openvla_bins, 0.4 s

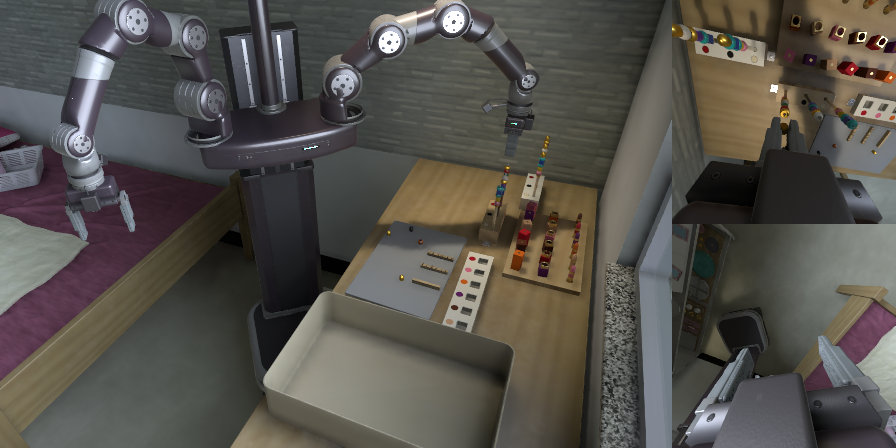R -525 11 1125, 4 81 59, -97 19 -18, 94. L 522 -219 1463, 4 81 59, -42 55 -72, 12. Base. Camera 951, -4 -81 -59

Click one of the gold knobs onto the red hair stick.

128 128 128 128 128 128 255 128 130 130 128 128 128 0 128 128 128
